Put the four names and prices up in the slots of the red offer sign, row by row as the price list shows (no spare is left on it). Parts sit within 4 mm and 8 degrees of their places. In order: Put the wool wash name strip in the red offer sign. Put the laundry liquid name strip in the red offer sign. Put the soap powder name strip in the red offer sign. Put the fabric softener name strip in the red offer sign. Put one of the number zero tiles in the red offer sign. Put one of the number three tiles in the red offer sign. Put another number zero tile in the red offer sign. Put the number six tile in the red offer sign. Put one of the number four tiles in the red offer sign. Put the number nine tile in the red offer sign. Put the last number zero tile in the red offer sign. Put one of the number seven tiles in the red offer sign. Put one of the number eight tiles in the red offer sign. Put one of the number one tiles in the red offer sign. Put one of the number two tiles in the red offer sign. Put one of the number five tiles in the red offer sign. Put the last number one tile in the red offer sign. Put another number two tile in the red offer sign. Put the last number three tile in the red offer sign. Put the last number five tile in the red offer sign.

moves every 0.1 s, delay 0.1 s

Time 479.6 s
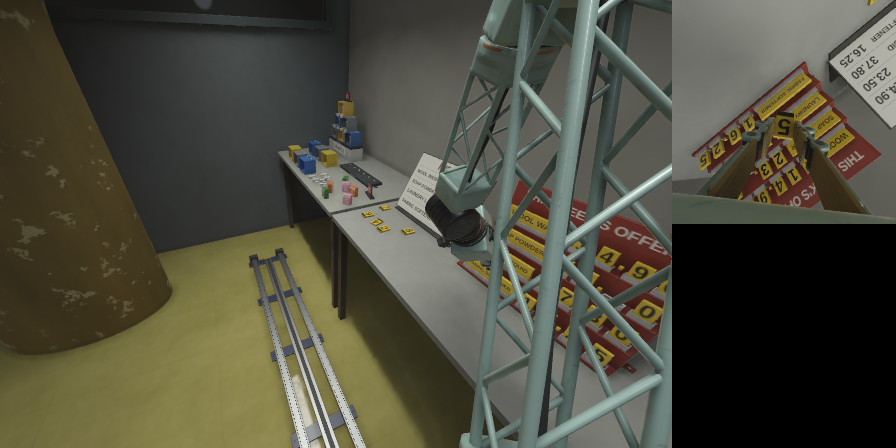C530 R621618403567565536510444582038e555454332 E477532

R550490468484488492500
R550491469485489492500
R552490469486489492500
R553491470486489493500
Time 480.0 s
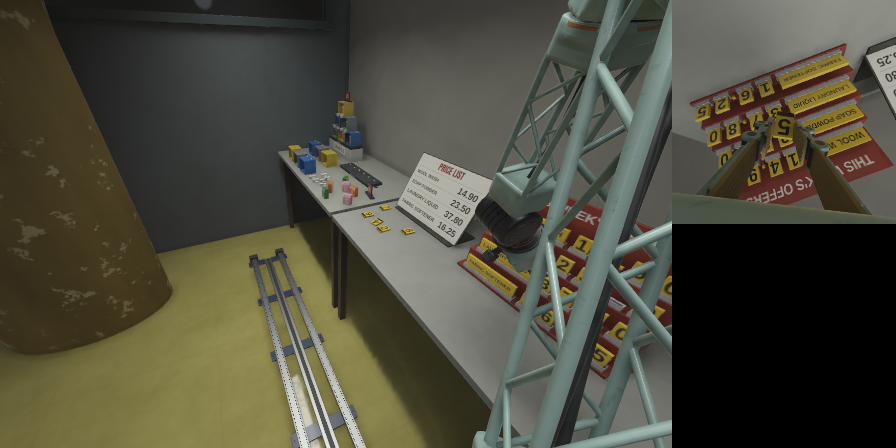C530 R642614390566566535488464592038e566450320 E477532

R553491470486489493500
R553491471486490492500
R552493473486491492500
R549496475487492493500
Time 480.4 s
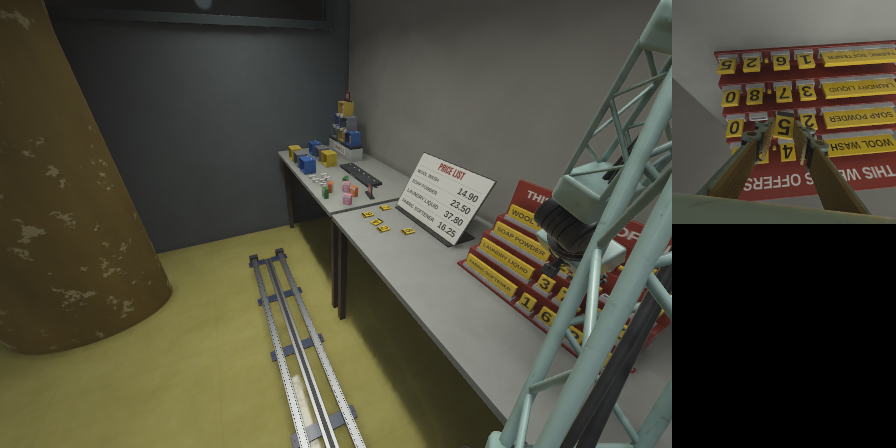C530 R664611377566567533469484594038e576448309 E477532

R540500481490494494500
R529504487493496495500
R516507493496499496500
R507507497
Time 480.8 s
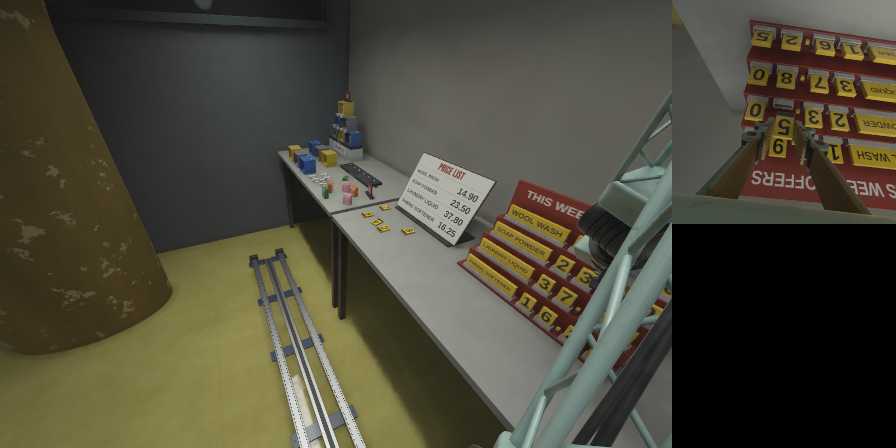C530 R679611369567567530460499591038e584448305 E477532

R502506500
R500505501
R500503501500500500500
R500500500
